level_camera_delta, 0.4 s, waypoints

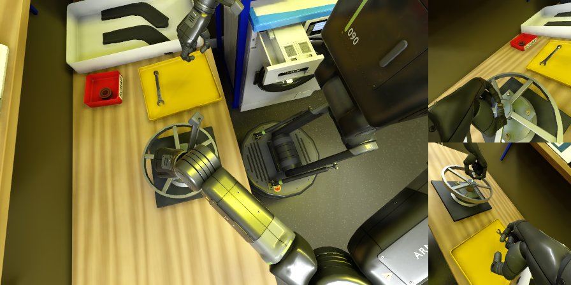R -84 520 468, 0 100 0, -79 0 -62, 13, tips 17 27 106, 18 67 108, 6 44 74, -10 40 66, -21 39 60. L -142 570 144, 7 97 23, 99 -4 -11, 3, tips 18 -34 106, 18 -57 107, 6 -45 62, -10 -42 56, -22 -41 51. Base. Camera 710, -5 95 31, 100 6 0

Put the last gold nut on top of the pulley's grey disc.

Rt500500500i500500500m500500500l500500500 L499508501500500500498t500496498i500504498m500500500r500500501l500500500
